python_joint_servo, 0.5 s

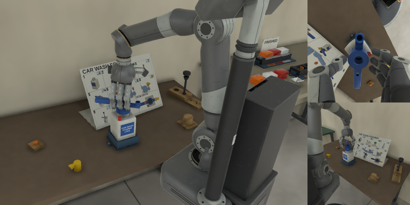R joints -10 4 -5 113 -21 75 -141, 493 39 223, 0 0 -100, -58 82 0, 69, tips 0 -47 176, 30 45 178, 0 45 178, -30 45 178. Torso joints 630. Base. Camera -362 815 911, 56 -64 -52, -73 -69 6
arm.servo_j([-0.167, 0.066, -0.080, 1.966, -0.362, 1.310, -2.468])
arm.gripper.move(0.069)
arm.move_thumb(0.000, -0.047, 0.176)
arm.move_index(0.030, 0.045, 0.178)
arm.move_middle(0.000, 0.045, 0.178)
arm.move_ring(-0.030, 0.045, 0.178)
torso.move(0.630)
base.move(0.000, 0.000, 0.000)

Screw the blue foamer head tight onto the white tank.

arm.servo_j([-0.166, 0.078, -0.079, 1.987, -0.346, 1.270, -2.455])
arm.gripper.move(0.068)
arm.move_thumb(0.000, -0.046, 0.176)
arm.move_index(0.030, 0.044, 0.178)
arm.move_middle(0.000, 0.044, 0.178)
arm.move_ring(-0.030, 0.044, 0.178)
